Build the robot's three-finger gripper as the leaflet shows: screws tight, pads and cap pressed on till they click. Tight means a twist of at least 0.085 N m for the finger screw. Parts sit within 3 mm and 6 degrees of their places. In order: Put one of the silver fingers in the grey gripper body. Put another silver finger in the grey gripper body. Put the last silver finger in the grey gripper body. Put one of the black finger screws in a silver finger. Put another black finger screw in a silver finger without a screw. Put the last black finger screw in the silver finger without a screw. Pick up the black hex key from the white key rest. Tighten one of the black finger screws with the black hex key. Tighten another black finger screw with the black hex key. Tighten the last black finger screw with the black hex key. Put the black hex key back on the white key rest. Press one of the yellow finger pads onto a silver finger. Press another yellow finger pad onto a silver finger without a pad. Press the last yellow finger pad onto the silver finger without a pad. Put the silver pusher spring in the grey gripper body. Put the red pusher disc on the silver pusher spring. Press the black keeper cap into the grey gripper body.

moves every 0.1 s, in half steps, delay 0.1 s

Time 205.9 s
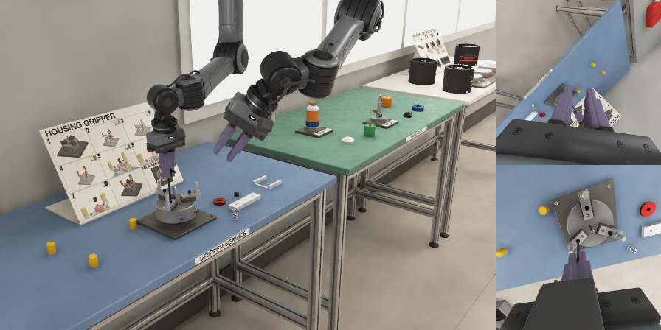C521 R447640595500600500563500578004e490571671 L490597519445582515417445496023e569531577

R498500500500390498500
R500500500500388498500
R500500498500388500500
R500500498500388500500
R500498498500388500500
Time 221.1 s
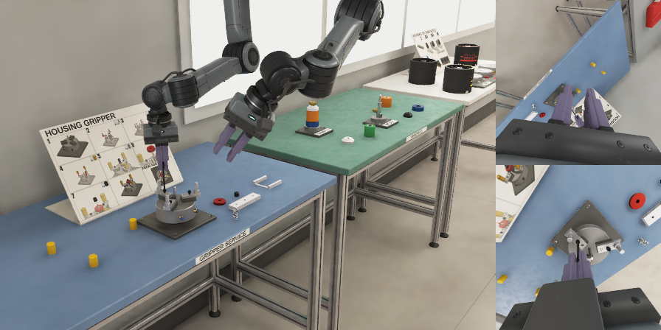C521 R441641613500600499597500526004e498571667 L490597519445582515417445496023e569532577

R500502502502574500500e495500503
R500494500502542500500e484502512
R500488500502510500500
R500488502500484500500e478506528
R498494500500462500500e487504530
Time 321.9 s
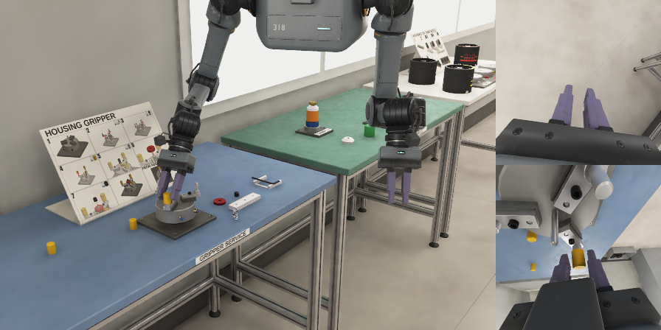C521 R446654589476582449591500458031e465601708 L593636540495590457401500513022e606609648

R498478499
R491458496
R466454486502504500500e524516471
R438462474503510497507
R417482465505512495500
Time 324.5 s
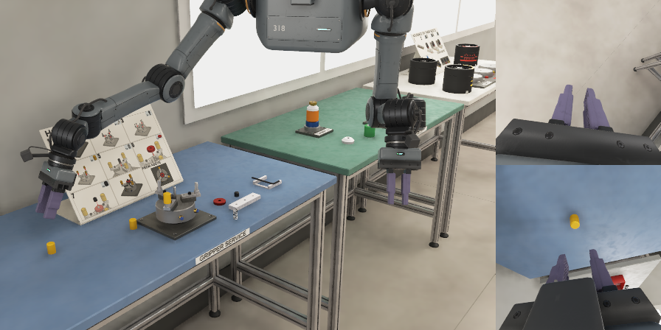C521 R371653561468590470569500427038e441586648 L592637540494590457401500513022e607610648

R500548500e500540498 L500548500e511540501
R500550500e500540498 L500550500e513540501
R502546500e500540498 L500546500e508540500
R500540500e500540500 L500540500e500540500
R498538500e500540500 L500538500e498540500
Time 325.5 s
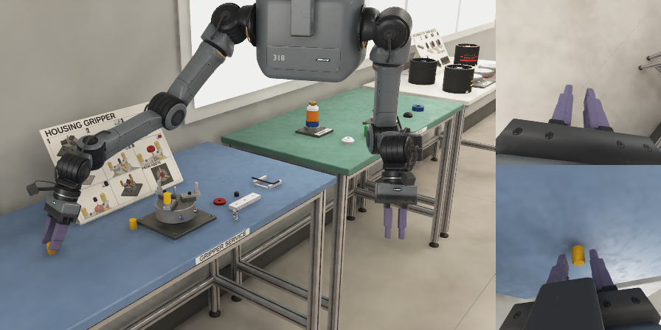C521 R371676561468590470568500427038e441607648 L593660540495590457401500513022e608631648

hold
hold
hold
R500502500
L500500500
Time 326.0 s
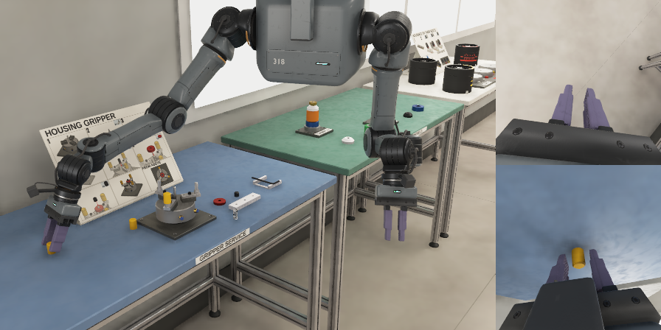C521 R371677561468590470568500427038e441610649 L593661540495590457401500513022e606634648

hold
R500502500500500500462
hold
R500500500
hold
hold
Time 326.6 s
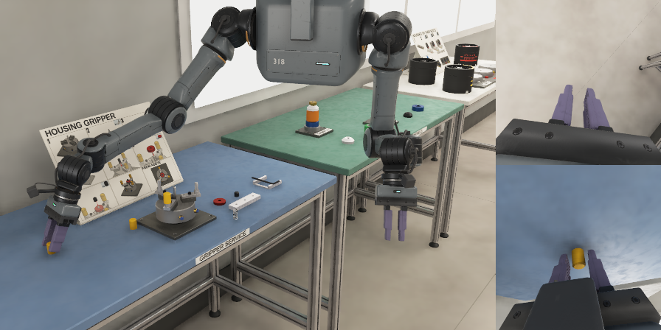C521 R371677561468590470568500427025e441610648 L593661540495590457401500513022e606634647

hold
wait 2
R500498500 L500498500
R500488500e500488500 L500488500e500488502
R500474500e500472500 L500474500e502474501
R500462500e500460498 L500464500e502462501
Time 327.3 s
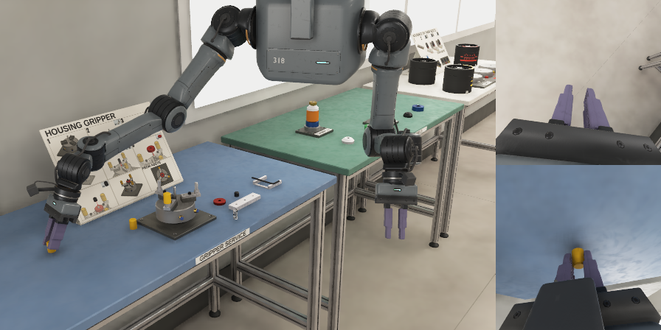C521 R371676561468590470568500427020e441610648 L593660540495590457401500513022e606633648

R500454500e500458500 L500454500e496458499
R500450500e499458502 L500448500e489458497
R500450500e498458500 L500450500e491458498
R498456500e500458500 L500458498e498458500
R500460500e500458498 L500460500e502460500
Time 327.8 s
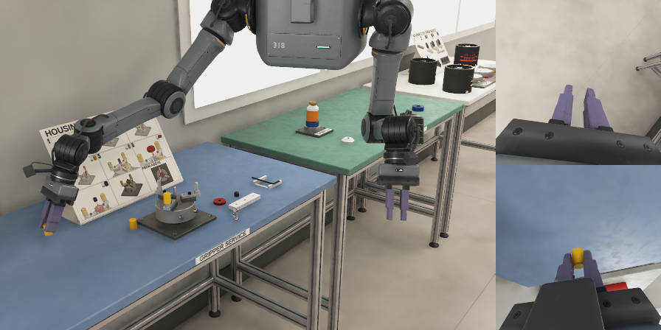C521 R371662561468590470568500427020e441598649 L593646540495590457401500513022e604622647

R502462500e500460500 L500460500e502460500
R500460500e500460500 L500460500e502460500
R500462500e500460498 L500462500e502460500
R500460500e500458498 L500460500e500460500
R500460500e500460500 L500460500e500460500
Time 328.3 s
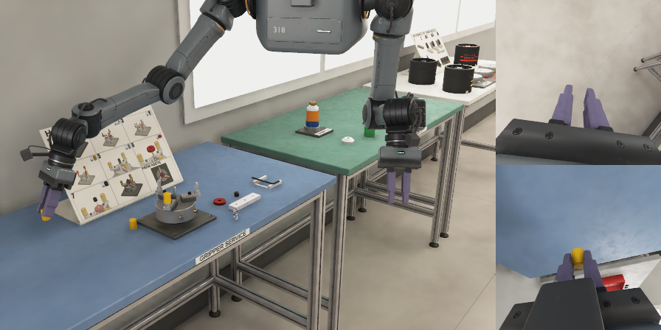C521 R371651561468590470568500427020e441587649 L593635540495590457401500513022e604611647

R500458500e500460500 L500460500e500460500
R500460500e500460500 L500460500e500460500
R500464500e500458498 L500464500e506460501
R500476500e501460496 L500476500e517462504
R500490500e501476498 L500488500e515478502
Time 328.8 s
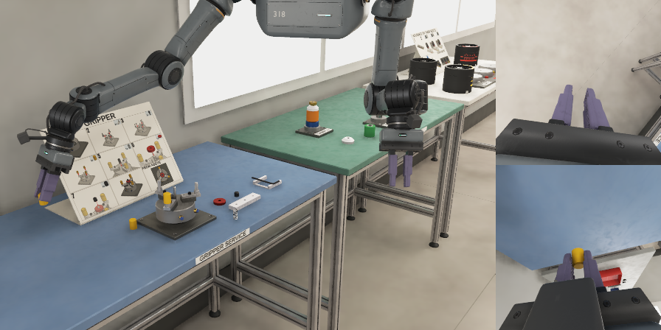C521 R371641561468590470568500427020e441576649 L593625540495590457401500513022e605600647

hold
hold
hold
hold
R516500515500498500500
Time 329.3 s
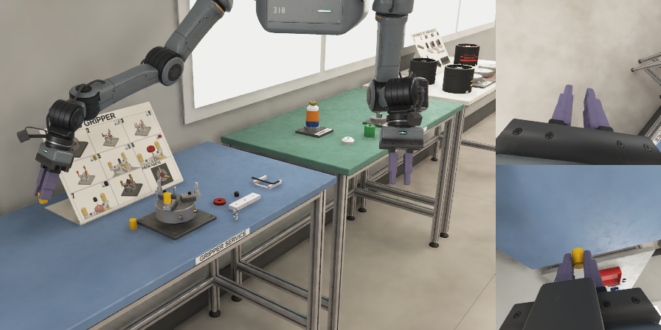C521 R371640561468590470568500427020e441573648 L593624540495590457401500513022e607597648

R536502530 L500500500
R555506548500496500500
R566506558500496500500
R573506564502496500500e554552577
R578506567502496500500
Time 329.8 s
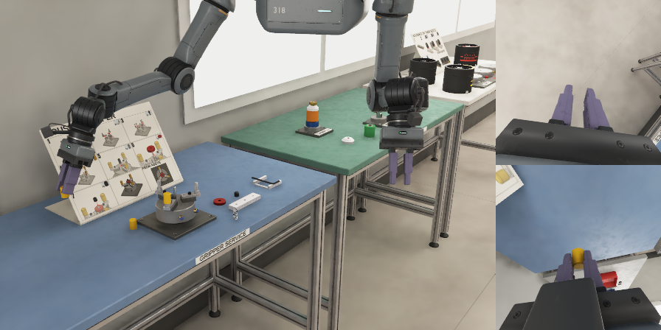C521 R384641572469590469571500429020e447583662 L592624540494590457401500513022e606597648

R580508567500496500500
R579508569500496500500
R579506569501494498500e560524576
R578506567e561518573
R580508567500496500500e555510581
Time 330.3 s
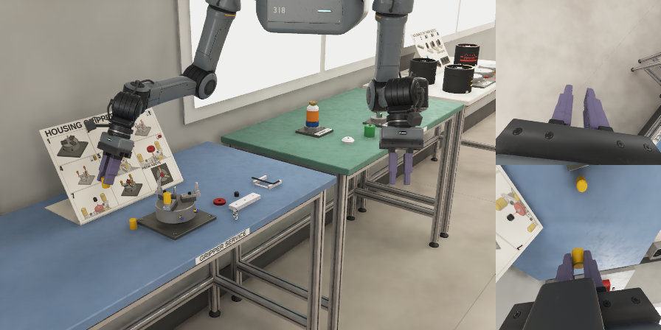C521 R406642591470590468574500432020e463593684 L593624540494590457401500513022e606597648

R581508569500494500500
R579508569
R576508566500496500500
R568508558500496500500e522476581
R557508548500496498500
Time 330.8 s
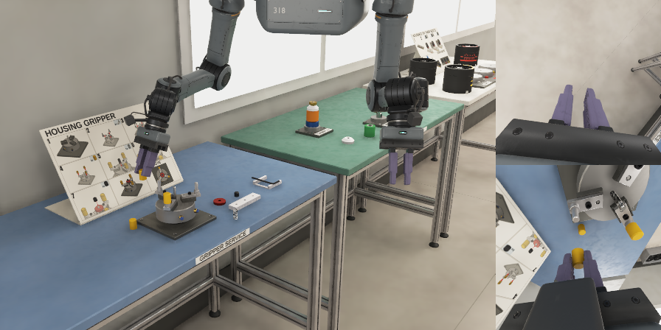C521 R426644608471590467576501435020e474591709 L593624540494590457401500513022e606597648

R541510533
R524512521
R511508510
hold
hold
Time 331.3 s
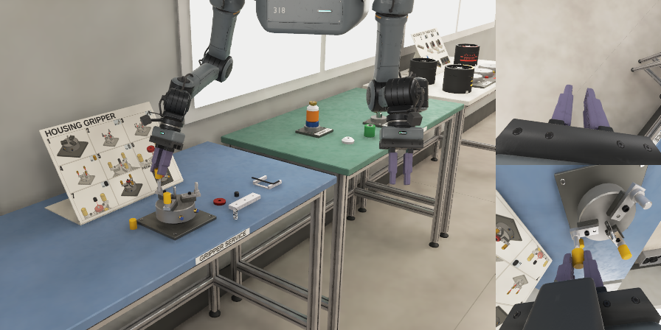C521 R436646616472590467577500436020e476586720 L593624540495590457401500513022e606597648

hold
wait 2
R498502500500500502500
R498506500
R500510500
R500512500
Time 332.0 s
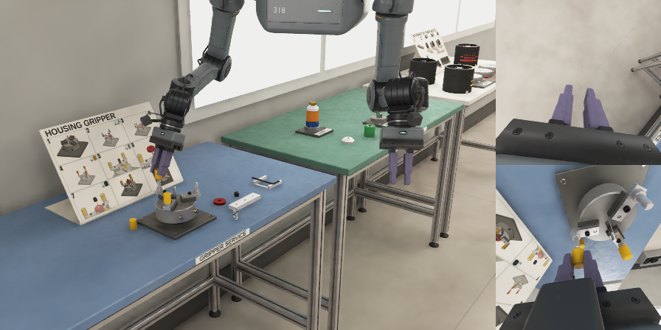C521 R436647616472590467577501436020e475586721 L593624540495590457401500513022e606597648

R500512500
R500510500
R500510500
R500512500
R500512500
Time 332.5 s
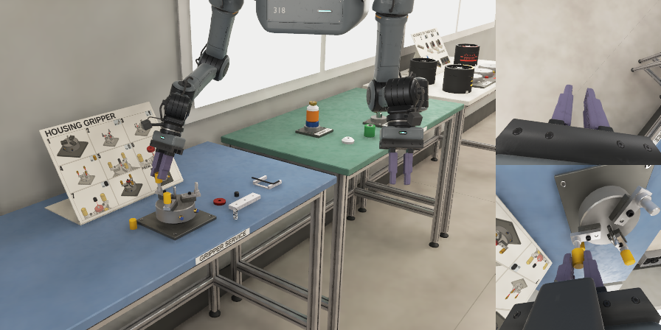C521 R436650616472590467577501436020e473586721 L593624540495590457401500513022e606597648

R500510500
R500510500
R500512500
R500512500
R500510500
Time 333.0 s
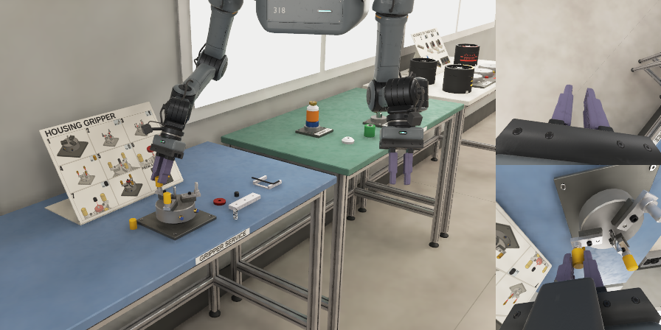C521 R436653616472590467577501436020e471585720 L593624540495590457401500513022e606597648

R500510498
R500512500
hold
R500512500
hold
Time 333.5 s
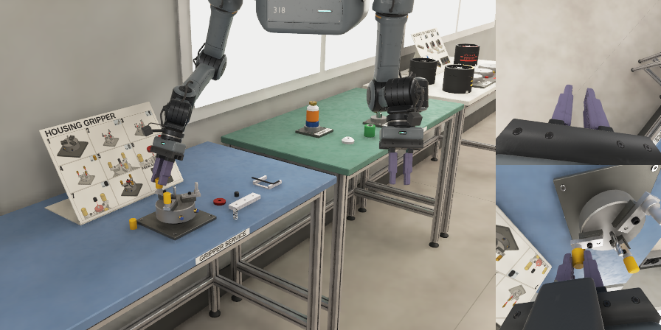C521 R436654616472590466577500436020e471585721 L592624540495590457401500513022e606597648

hold
R500506500
R498500500500500500515
R498500500500500500511
hold
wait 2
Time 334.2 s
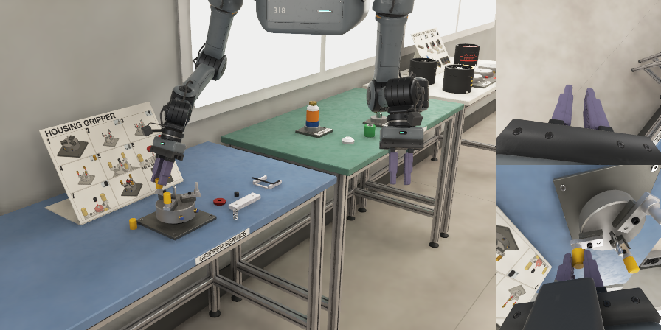C521 R436654616472590467577500436020e471585721 L593624540495590457401500513022e606597648

hold
R501496498e506502499
R497476495e512504497
R490460486502500500507e520514483
R471466466510504491500e544544421
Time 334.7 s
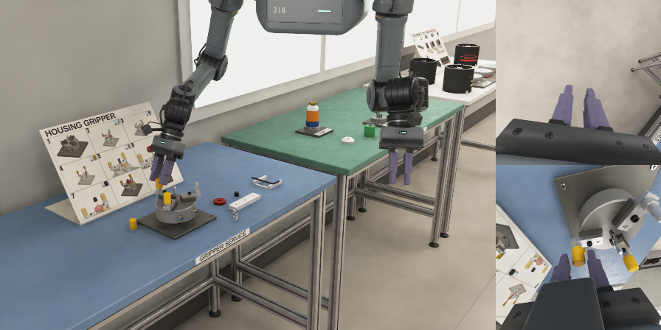C521 R436652616472590466577500436031e472586720 L593624540495590457401500513022e606597648

R454486445516510482500e561564353
R451522436521512476500e532550329
R459558440525512475500e487522345
R463578451527512475500
R472588462525512477500
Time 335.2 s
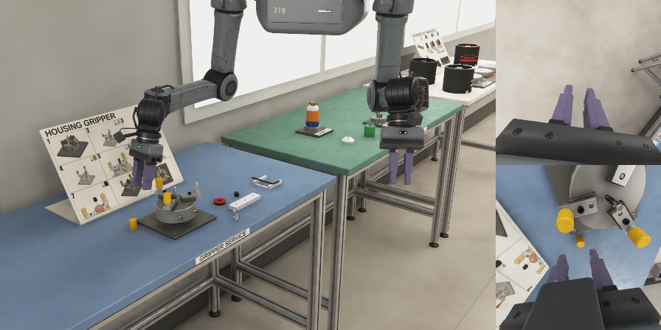C521 R425654602485597483572499430038e479596686 L593624540495590457401500513022e606597648

R481584472520512483500
R486574485516510488500
R492554494509504494500
R496536499
R500518500
